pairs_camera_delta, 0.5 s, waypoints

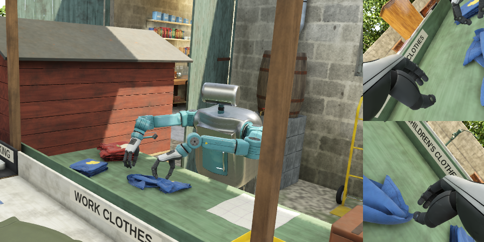R -258 227 1909, -7 98 20, -46 15 -87, 18, tips 15 31 124, 21 63 124, 4 66 125. L -90 252 1693, -22 96 18, 96 19 20, 34, tips 15 -22 124, 21 -71 126, 4 -72 125. Base. Camera 718, 6 -98 -20

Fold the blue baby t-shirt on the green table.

R: position x=+0 y=+44 z=-18 rotation rx=+2.4 ry=+4.0 rz=-1.0 grip=+1 thumb thumb_x=+0 thumb_y=-1 thumb_z=+0 index index_x=+0 index_y=+0 index_z=+0 middle middle_x=+0 middle_y=-2 middle_z=+0 | L: position x=-11 y=+12 z=+10 rotation rx=+0.0 ry=+0.3 rz=-1.2 grip=-1 thumb thumb_x=+0 thumb_y=+0 thumb_z=+0 index index_x=+0 index_y=+0 index_z=+0 middle middle_x=+0 middle_y=+0 middle_z=+0
